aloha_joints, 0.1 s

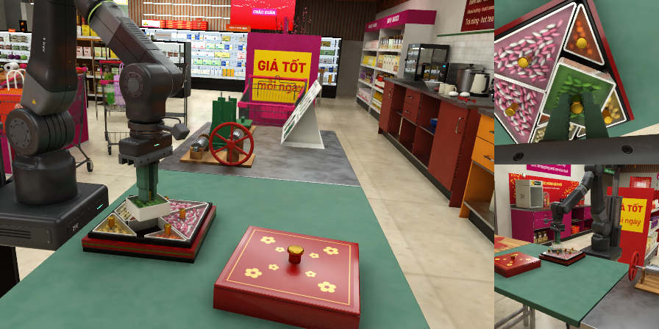R joints 17 23 106 0 51 2, 399 -173 934, 0 0 -100, -33 -95 0, 14. Torso joints 429. Base. Camera 671 -900 1238, -9 95 -29, 99 11 5
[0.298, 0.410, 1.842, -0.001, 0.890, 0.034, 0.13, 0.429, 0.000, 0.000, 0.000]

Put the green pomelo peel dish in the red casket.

[0.297, 0.417, 1.846, -0.001, 0.879, 0.035, 0.00, 0.429, 0.000, 0.000, 0.000]
